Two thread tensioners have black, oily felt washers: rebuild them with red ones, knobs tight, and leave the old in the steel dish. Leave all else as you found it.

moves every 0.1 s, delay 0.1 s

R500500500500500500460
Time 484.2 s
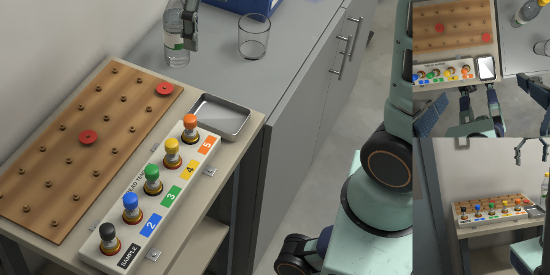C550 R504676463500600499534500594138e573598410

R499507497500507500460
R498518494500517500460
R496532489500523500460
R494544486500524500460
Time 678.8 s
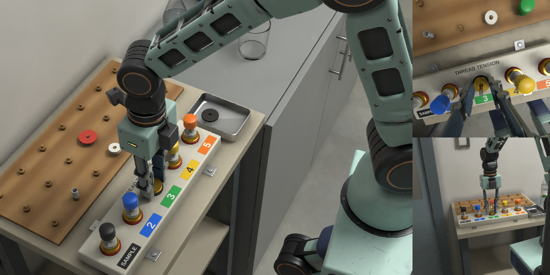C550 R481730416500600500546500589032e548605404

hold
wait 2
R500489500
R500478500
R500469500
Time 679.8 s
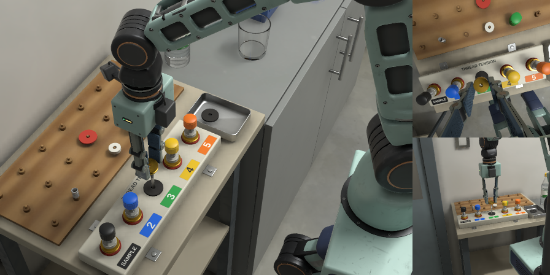C550 R478714416500600500546500589032e554602404

R458500518
R458511518
R461520516
R470530512
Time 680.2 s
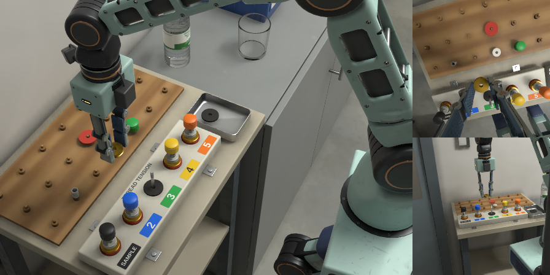C550 R461714424501600500546500589032e540609406

R480536508
R489533505
R496524502
R500514500
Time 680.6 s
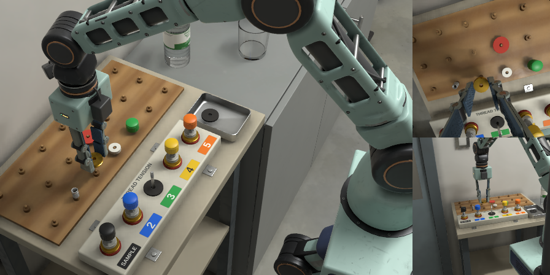C550 R451728427500600500546500589032e527617409

R500507500
R500503500
hold
hold
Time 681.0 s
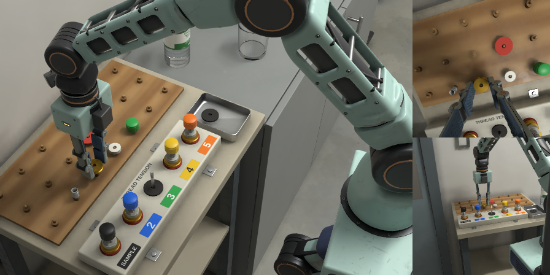C550 R451732428500600500546500589032e526618409

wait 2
R501502499
R501504500
R500505500
R500505500
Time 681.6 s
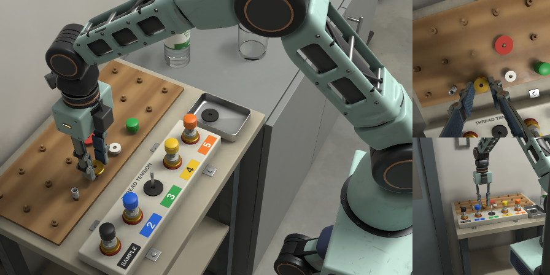C550 R452733427500600500546500589032e526619409

R500505500
R500503500
hold
hold
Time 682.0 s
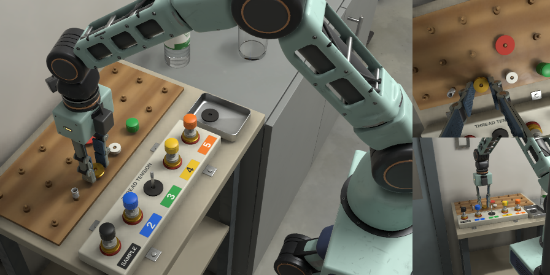C550 R452735428500600500546500589032e525619409

R500500500500500500512
hold
hold
hold
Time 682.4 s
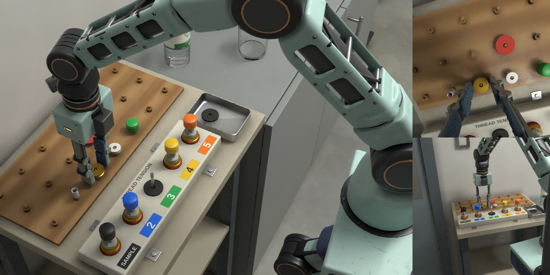C550 R452735428500600500546500589043e525619409

hold
hold
R500490500
R501478500500500500504
R503464499
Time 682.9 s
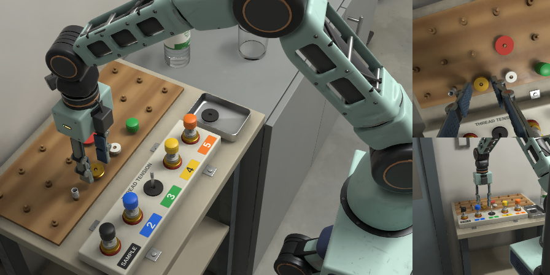C550 R451732428500600500546500589044e526619409

R508456496
R520459491
R533469486
R543484481
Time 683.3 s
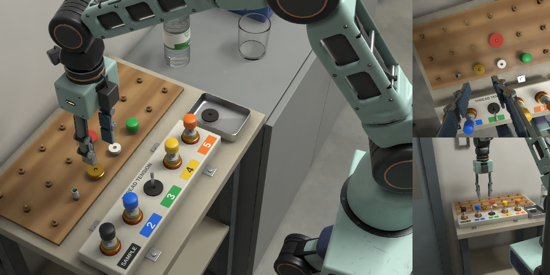C550 R458715425499600500546500589048e535612407

R547497479
R545511480
R538522484
R522527490
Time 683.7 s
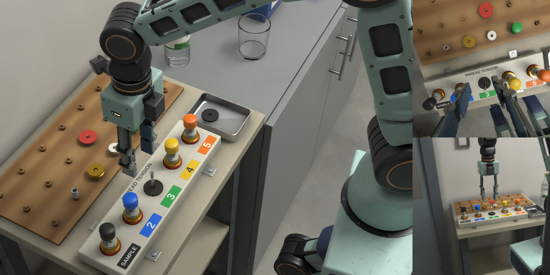C550 R477716417499600500546500589048e552603404

R507526497
R500519500
R499509500
hold
